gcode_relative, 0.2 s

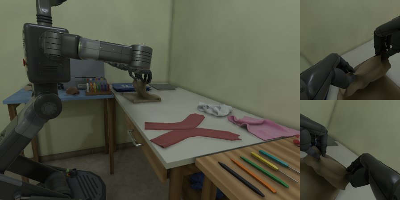R 568 -55 951, 36 23 -90, 92 5 38, 0, tips 17 39 123, 22 50 126, 2 47 126, -12 45 121, -28 49 109. L 584 68 951, 31 -33 -89, -89 22 -39, 0, tips 17 -35 123, 22 -51 126, 2 -46 125, -13 -48 121, -28 -49 109. Base. Camera -115 -1014 1139, 58 77 -26, 80 -60 4

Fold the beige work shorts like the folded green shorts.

T1 G91 G1 X2.9 Y0.0 Z-1.7
T2 G91 G1 X2.9 Y0.0 Z-1.8
M100 (base) 0.1 -0.2 0.0
